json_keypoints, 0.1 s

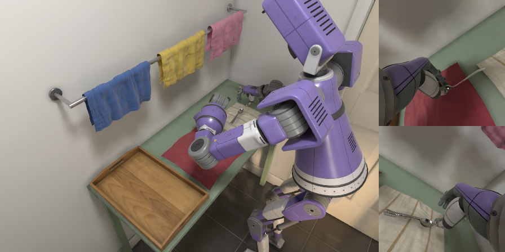R 426 -249 78, 31 -3 -95, 95 -10 31, 36, tips 15 21 124, 24 72 125, 6 73 125, -10 40 66. L 461 60 73, -14 -1 -99, -99 -7 14, 0, tips 15 -35 124, 24 -49 125, 6 -49 125, -10 -43 56. Base. Camera -116 832 972, 49 -55 -68, -76 -65 -2
{"right": {"points": [389.6, -246.1, 192.6, 399.9, -246.3, 69.8, 452.9, -251.9, 87.0], "thumb": [15.0, 21.4, 124.3], "index": [23.9, 72.4, 125.3], "middle": [6.2, 72.5, 125.0], "ring": [-10.0, 40.4, 65.9]}, "left": {"points": [478.1, 61.1, 192.2, 451.5, 59.4, 74.8, 471.3, 60.9, 72.0], "thumb": [15.2, -35.0, 123.8], "index": [23.6, -49.1, 124.7], "middle": [6.0, -49.4, 124.8], "ring": [-10.1, -42.8, 55.8]}, "base": [0.0, 0.0, 0.000]}

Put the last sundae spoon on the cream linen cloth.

{"right": {"points": [398.5, -255.8, 194.8, 406.9, -255.8, 71.9, 459.8, -265.0, 88.3], "thumb": [15.0, 21.8, 124.3], "index": [23.9, 72.9, 125.3], "middle": [6.1, 72.8, 125.0], "ring": [-10.0, 40.9, 65.5]}, "left": {"points": [478.3, 61.1, 192.3, 451.6, 59.3, 74.8, 471.4, 60.8, 72.1], "thumb": [15.4, -41.1, 122.1], "index": [22.3, -44.6, 122.9], "middle": [5.6, -45.5, 122.8]}}
